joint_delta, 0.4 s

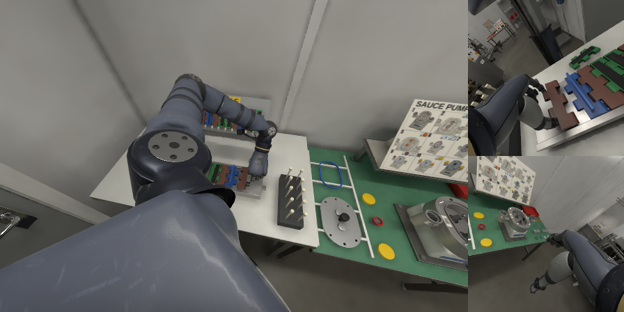R joints 62 95 -66 130 -130 47 -127, 477 -377 303, 26 0 -97, 97 -1 26, 96, tips 15 -12 123, 21 106 124, 4 106 125, -13 107 122, -28 104 102. L joints 69 69 -103 98 116 -78 -111, 320 336 74, -14 5 -99, 67 74 -6, 41, tips 15 -7 125, 15 -81 125, 6 -45 63, -10 -43 56, -22 -42 51. Torso joints 834. Base. Head 60 52. Camera 87 65 679, 31 53 -79, 87 -50 0

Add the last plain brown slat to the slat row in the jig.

Rt500500500i500500500r500500500 L487492498489497512492485t501482499i502518498m500500500r500500500l501501501 B500500500
